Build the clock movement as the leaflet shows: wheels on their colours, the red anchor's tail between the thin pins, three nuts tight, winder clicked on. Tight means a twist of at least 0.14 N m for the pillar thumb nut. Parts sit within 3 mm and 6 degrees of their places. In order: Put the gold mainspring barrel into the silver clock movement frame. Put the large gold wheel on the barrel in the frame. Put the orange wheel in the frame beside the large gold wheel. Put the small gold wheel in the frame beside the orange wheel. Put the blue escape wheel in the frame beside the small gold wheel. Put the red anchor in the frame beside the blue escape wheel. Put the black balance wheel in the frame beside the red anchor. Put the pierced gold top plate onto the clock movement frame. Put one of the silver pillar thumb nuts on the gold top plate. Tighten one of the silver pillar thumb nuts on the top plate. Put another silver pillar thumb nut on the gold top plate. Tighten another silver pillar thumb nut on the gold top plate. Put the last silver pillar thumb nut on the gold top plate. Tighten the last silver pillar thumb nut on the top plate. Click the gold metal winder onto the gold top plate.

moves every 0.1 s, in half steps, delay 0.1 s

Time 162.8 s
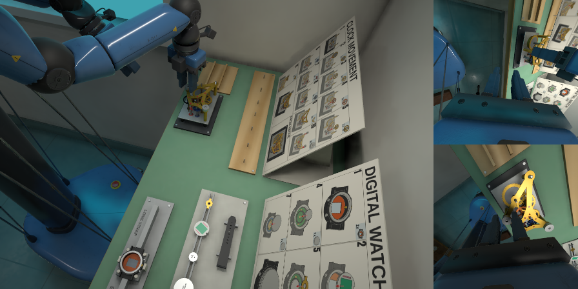C554 R486643408500600500584500445026e428582353 L447634413559579483573439469027e336575446

hold
R498498499500454500500
R498498499500408500500
R498498499500394500500
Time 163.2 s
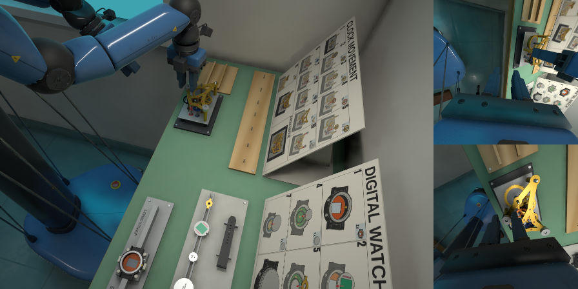C554 R486643408500600500597500476026e428583353 L447634413559579483573439469027e336575446

R500500500500392500500
R500500500500392500500
R500500500500392500500
R500500500500392500500
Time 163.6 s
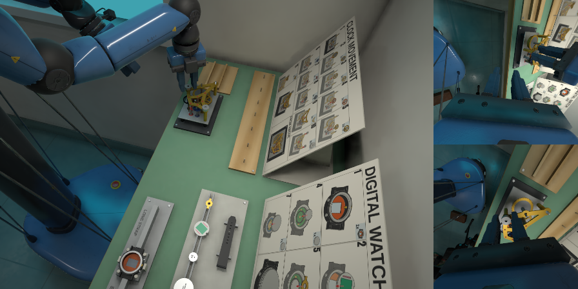C554 R486643408500600500583500555026e428583353 L447634413559579483573439469027e336575446

R500500500500392500500
R500498500500392500500
R500498500500392500500
R500500497500392500500
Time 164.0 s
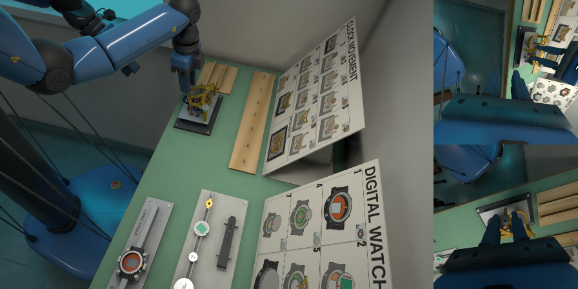C554 R486642408500600500506500600026e428583353 L447634413559579483573439469027e336575446

R500500497500392500500
R500500500500392500500
R500500503500392500500
R500500500500392500500
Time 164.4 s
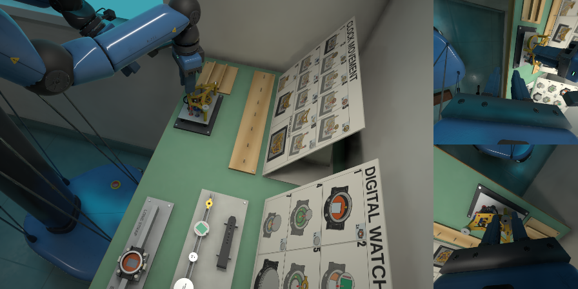C554 R486643408500600501439500579026e428583353 L447634413559579483573439469027e336575446

R500498500498392499500
R500500500498392499500
R500500500500392500500
R500500500500392500500
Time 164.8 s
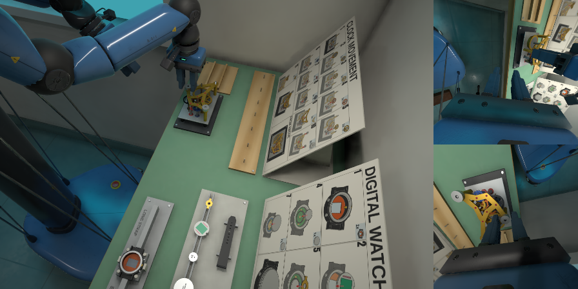C554 R486643408500600500400500498026e428583353 L447634413559579483573439469027e336575446

R500498500500392500500
R500498500500392500500
R500500500500392500500
R498500499500392500500
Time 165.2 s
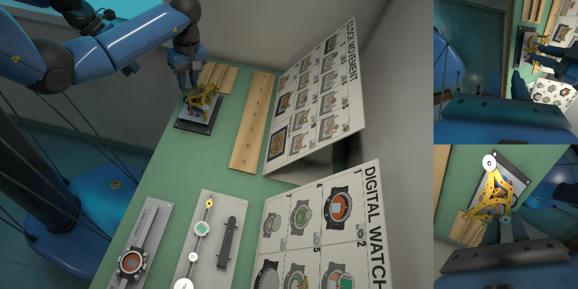C554 R486643408500600500426500433026e428583353 L447634413559579483573439469027e336575446

R498500499500392500500
R500500500500392500500
R500500500501398498474
R500498500501422498500
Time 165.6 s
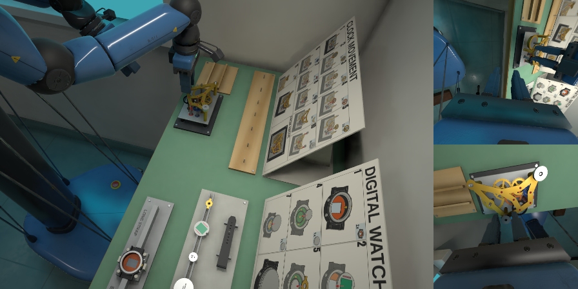C554 R486643408500600500497500400026e428583353 L447634413559579483573439469027e336575446

R500500500500450500500
R500500500500476500500
hold
hold
